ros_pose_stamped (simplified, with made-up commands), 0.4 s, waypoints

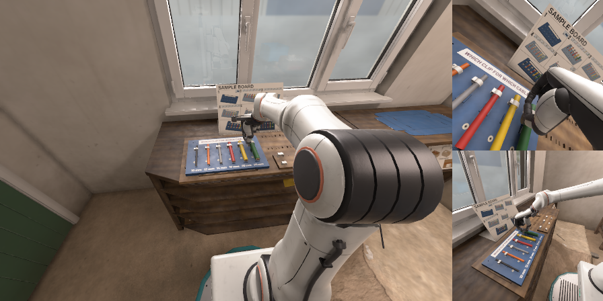R 644 -36 78, 0 0 -100, 100 0 0, 0, tips 24 57 154, 27 73 156, 9 64 89, -14 61 80, -32 59 72. Base. Head -7 42. Camera 24 146 577, 74 -9 -67, -12 -99 0
pose: {position: {x: 0.6437, y: -0.0363, z: 0.0777}, orientation: {x: 0.706, y: 0.709, z: -0.002, w: 0.000}}
gripper: {position: 0.0000}
thumb: {thumb_x: 0.0241, thumb_y: 0.0570, thumb_z: 0.1542}
index: {index_x: 0.0268, index_y: 0.0730, index_z: 0.1558}
middle: {middle_x: 0.0095, middle_y: 0.0643, middle_z: 0.0894}
ring: {ring_x: -0.0142, ring_y: 0.0610, ring_z: 0.0797}
little: {little_x: -0.0315, little_y: 0.0594, little_z: 0.0724}
base: {forward: 0.0000, left: 0.0000, turn_left: 0.000}
head: {pan: -0.122, tilt: 0.733}

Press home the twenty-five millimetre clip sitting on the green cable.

pose: {position: {x: 0.6435, y: -0.0583, z: 0.0523}, orientation: {x: 0.705, y: 0.709, z: -0.003, w: -0.002}}
thumb: {thumb_x: 0.0250, thumb_y: 0.0611, thumb_z: 0.1521}
index: {index_x: 0.0278, index_y: 0.0690, index_z: 0.1538}
middle: {middle_x: 0.0095, middle_y: 0.0643, middle_z: 0.0874}
ring: {ring_x: -0.0152, ring_y: 0.0620, ring_z: 0.0777}
little: {little_x: -0.0315, little_y: 0.0604, little_z: 0.0714}
base: {forward: -0.0002, left: -0.0001, turn_left: 0.000}
head: {pan: -0.122, tilt: 0.732}
